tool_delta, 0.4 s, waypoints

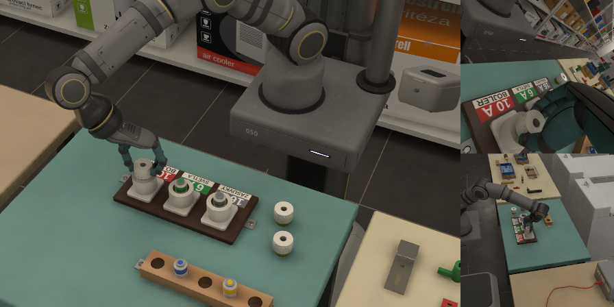R -157 853 851, 0 100 0, 100 0 -7, 26, tips 12 19 104, 18 59 105, 3 58 105. Base. Camera 1775, 0 69 72, 100 0 0

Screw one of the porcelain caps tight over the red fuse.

R499501499500500607485t502521493i499484495m500493498 B500500500
